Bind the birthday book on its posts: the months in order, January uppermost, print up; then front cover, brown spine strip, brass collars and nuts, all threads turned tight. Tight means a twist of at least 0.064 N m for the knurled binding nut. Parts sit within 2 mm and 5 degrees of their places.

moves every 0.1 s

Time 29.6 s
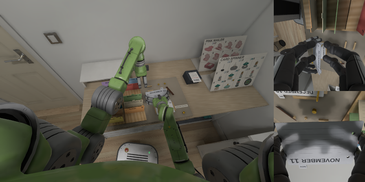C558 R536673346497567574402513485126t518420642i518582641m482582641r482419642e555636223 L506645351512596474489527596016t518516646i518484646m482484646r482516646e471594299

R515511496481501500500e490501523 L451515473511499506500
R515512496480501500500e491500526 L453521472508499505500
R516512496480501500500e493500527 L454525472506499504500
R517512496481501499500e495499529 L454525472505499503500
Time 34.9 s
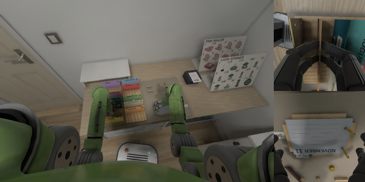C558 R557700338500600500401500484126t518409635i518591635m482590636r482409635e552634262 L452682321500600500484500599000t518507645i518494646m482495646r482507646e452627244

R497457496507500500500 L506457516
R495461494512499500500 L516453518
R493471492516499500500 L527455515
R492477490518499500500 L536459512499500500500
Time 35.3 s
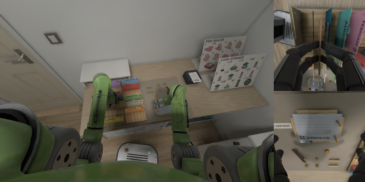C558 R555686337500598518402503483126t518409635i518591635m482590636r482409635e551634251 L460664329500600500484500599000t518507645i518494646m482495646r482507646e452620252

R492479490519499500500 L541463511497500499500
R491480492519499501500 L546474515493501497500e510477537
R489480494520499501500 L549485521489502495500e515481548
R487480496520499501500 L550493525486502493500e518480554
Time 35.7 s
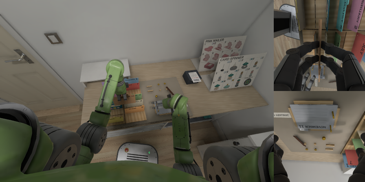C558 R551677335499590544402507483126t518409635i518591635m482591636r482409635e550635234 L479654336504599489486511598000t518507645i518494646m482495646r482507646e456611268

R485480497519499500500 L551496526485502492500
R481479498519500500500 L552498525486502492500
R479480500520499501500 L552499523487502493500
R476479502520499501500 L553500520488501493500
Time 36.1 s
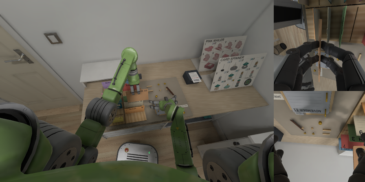C558 R543668335498575566402511484126t518409635i518591635m482591636r482409635e553634219 L500654345512594468491533594000t518507645i518494646m482495646r482507646e465601290

R474479503520499501500 L553501517488501494500
R471478505520499500500 L554502515489501494500
R472480505518499500500 L551503514491501495500
R477484504514499501500e511500500 L540503511494500495500e523495529
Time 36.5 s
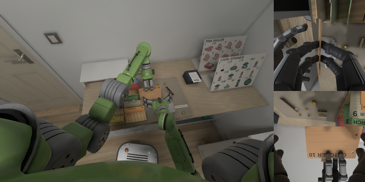C558 R532659338497556583402515487126t518409635i518591635m482591636r482409635e560633214 L522654351517587454495548588000t518507645i518494646m482495646r482507646e477594308

R485490502510499501500e506499500 L526502507496500496500e515498519
R492495500 L512501502
R496497499
hold
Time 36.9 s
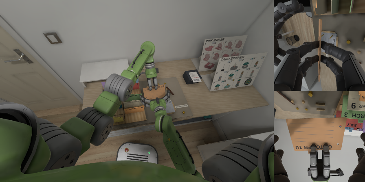C558 R529657338497550586402515487126t518409635i518591635m482591636r482409635e563633214 L527654352519585451497550587000t518507645i518494646m482495646r482507646e481593313

hold
hold
hold
R499500499 L499500500
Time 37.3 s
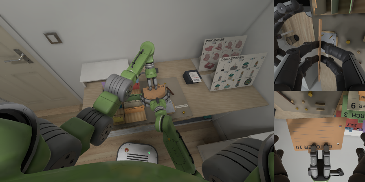C558 R529657338496550586402515487126t518409635i518591635m482591636r482409635e563633214 L527654352519585452497550587000t518507645i518494646m482495646r482507646e481593313

R499500499 L498501500
hold
R499500499
hold
hold
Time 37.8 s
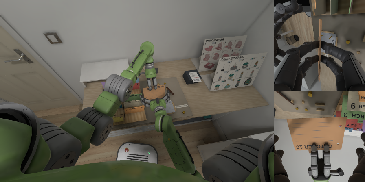C558 R529657338496550586402515487126t518409635i518591635m482591636r482409635e563633215 L526655352519585452497550587000t518507645i518494646m482495646r482507646e481593313

R500502504
R500506511
R501512520499500499500
R501515526 L499499499
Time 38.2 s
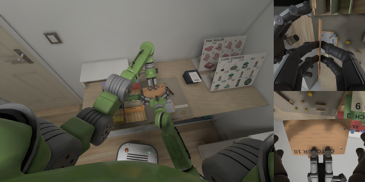C558 R529661345497551586402515487126t518409635i518591635m482591636r482409635e560634218 L526655352519585452497550587000t518507645i518494646m482495646r482507646e481593313

R501513523499500499500
R501509515499500500500
R500504507
hold
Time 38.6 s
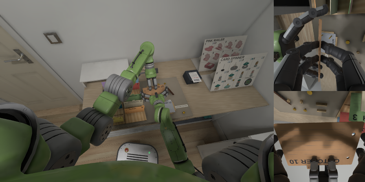C558 R530664350497552585402515487126t518409635i518591635m482591636r482409635e557637223 L527655352519585452497550587000t518507645i518494646m482495646r482507646e481593313

hold
Rt500502502i500498502m500498502r500502502
Rt500508506i500493506m500492506r500508506
Rt500512508i500489508m500488508r500512508
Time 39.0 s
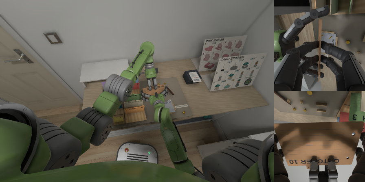C558 R530664350497552585402515487126t518414639i518587639m482586639r482413639e556637224 L526655352519585452497550587000t518507645i518494646m482495646r482507646e481593313

Rt500504503i500494504m500495504r500506504
Rt500505501i500491503m500490504r500510504
Rt500514504i500477507m500475508r500524508
Rt500524508i500464510m500461510r500539510
Ri500466509
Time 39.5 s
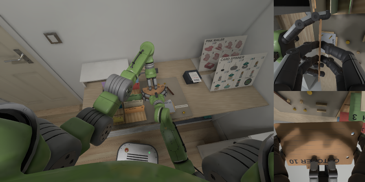C558 R530664350497552585402515487126t518419641i518581641m482581641r482418641e557637224 L526655352519585452497550587000t518507645i518495646m482495646r482507646e481593313

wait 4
Lt500484492i500524487m500523487r500476487
Lt500495497i500509496m500508496r500491496
Lt500501500i500499500m500499500r500501500
Lt500501500m500499500r500501500
Lt500501500i500498500m500499500r500501500
Lt500502500i500498500m500498500r500501500
Lt500505500i500493500m500493500r500505500
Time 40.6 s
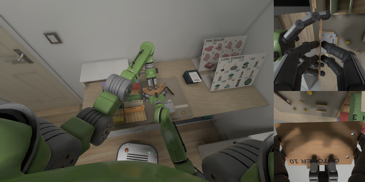C558 R530664350497552585402515487126t518419642i518581641m482581641r482418641e557637224 L527655352519585452497550587003t518510646i518491646m482492646r482510647e481593313

Lt500507500i500493500m500493500r500507500
Lt500505500i500494500m500494500
Lt500502500r500503500
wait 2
L499498499
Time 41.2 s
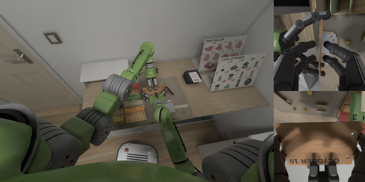C558 R530664350497552585402515487126t518419642i518581641m482581641r482418641e556637224 L527655352519585452497550587016t518516646i518484646m482485646r482516646e481593313

R500502497 L498492503
R501505496 L495484508
R502509493 L487475511503499501500e496488505
R504512492498500500500e501499497 L479471511506499503500e491490497
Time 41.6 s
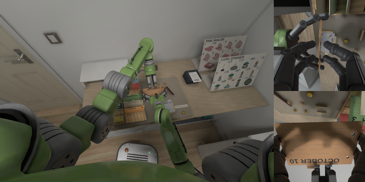C558 R530666349497552585402515487126t518419642i518581641m482581641r482418641e557637222 L524649355519586453496549587016t518516646i518484646m482484646r482516646e480590314

R508513491492501499500 L468480500511499505500
R512513492487501499500 L460491489514498507500
R514512493483501500500 L456499481516498508500
R515511494481501500500e493501510 L457502481517498508500e477517452
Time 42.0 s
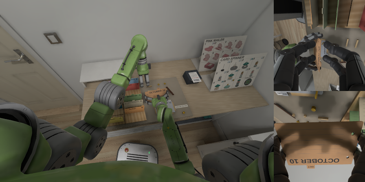C558 R535673346498565576402513486126t518419642i518581641m482581641r482418641e555636223 L510644354513595470490531595016t518516646i518484646m482484646r482516646e472594301

R515511495481501500500 L463513481516498508500
R516511496481501500500 L471526481515498507500
R517512496480501499500 L483541482512498506500
R517511496481501499500 L492548484509499505500
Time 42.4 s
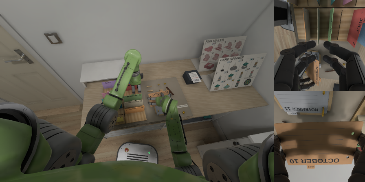C558 R542679344499583556402510483126t518419642i518581641m482581641r482418641e552637233 L498654347505600492485509598016t518516646i518484646m482484646r482516646e465608283

R516512496481501500500 L492551485507499504500
R516512495481501500500 L488547485506499503500
R516512494480501500500 L485535487
R516512494481501499500 L486520492502500501500
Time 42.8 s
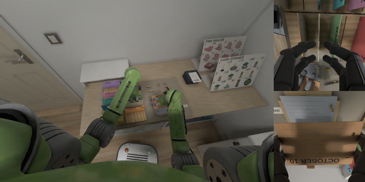C558 R548684341499595532402505482126t518419642i518581641m482581641r482418641e550636245 L493673342500600500484500599016t518516646i518484646m482484646r482516646e461620272

R515513495481501499500 L491508496
R515516495481501499500
R514520497484501500500
R511525497487501500500
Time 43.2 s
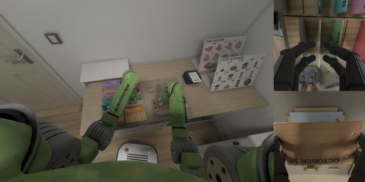C558 R555691339500600508401501483126t518419642i518581641m482581641r482418641e551634258 L491675341500600500484500599016t518516646i518484646m482484646r482516646e460622271

R506522497492501500500
R503514498
R500506498
hold
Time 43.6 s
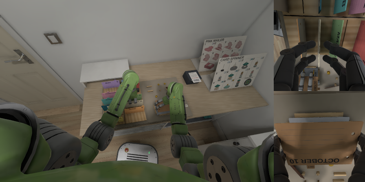C558 R557698338500600500401500484126t518419642i518581641m482581641r482418641e551634261 L491675341500600500484500599016t518516646i518484646m482484646r482516646e460622270

hold
hold
L500500500
hold
